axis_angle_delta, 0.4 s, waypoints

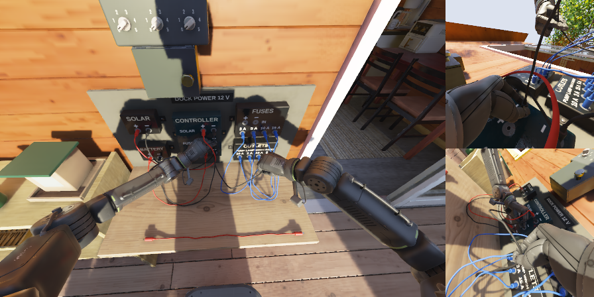R 463 -155 198, 42 11 -90, 51 79 33, 0, tips 10 34 104, 14 40 105, 6 38 53, -9 36 47, -19 35 43. L 610 6 188, 69 -65 -31, 9 50 -86, 1, tips 15 -29 105, 13 -48 106, 6 -38 52, -9 -36 47, -18 -35 42. Base. Camera 133 -5 654, 70 -4 -71, -6 -100 0

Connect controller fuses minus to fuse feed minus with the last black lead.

right position: 1.4 -0.9 7.1; rotation: 0.65 0.08 0.76 9.1; gripper: 0.0; thumb: 0.4 1.5 -0.6; index: 0.3 -1.4 -0.7; middle: 0.0 0.0 0.0; ring: 0.0 0.0 0.0; little: 0.0 0.0 0.1
left position: 0.1 0.0 0.0; rotation: -0.25 0.94 0.24 0.1; gripper: 0.0; thumb: 0.1 -2.4 -1.0; index: 0.5 2.7 -1.3; middle: 0.0 0.0 0.0; ring: 0.0 0.1 0.0; little: 0.1 0.1 0.1
base: 0.0 0.0 0.0
